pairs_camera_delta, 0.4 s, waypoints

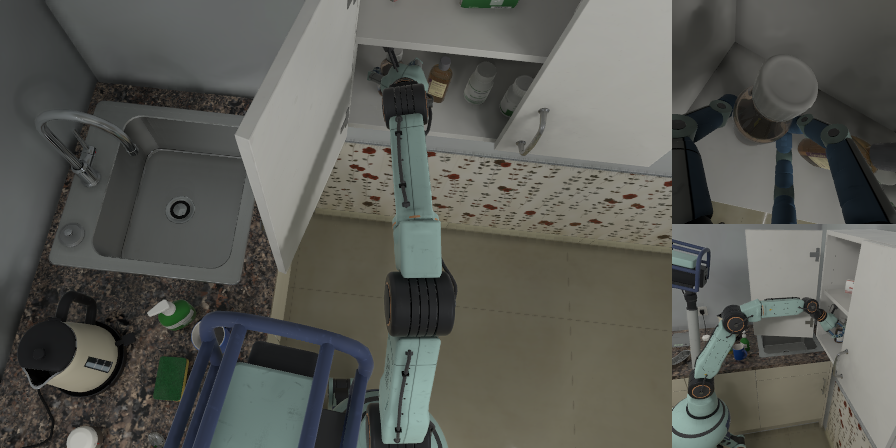R 148 -325 1149, 10 -47 88, 99 15 -4, 35, tips 0 -58 146, 8 4 145, -8 5 145. Camera 1341, 2 -34 -94

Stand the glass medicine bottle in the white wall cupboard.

position x=+0 y=+0 z=-1 grip=+13 thumb thumb_x=+0 thumb_y=-12 thumb_z=-1 index index_x=+4 index_y=+3 index_z=+0 middle middle_x=-4 middle_y=+3 middle_z=+0
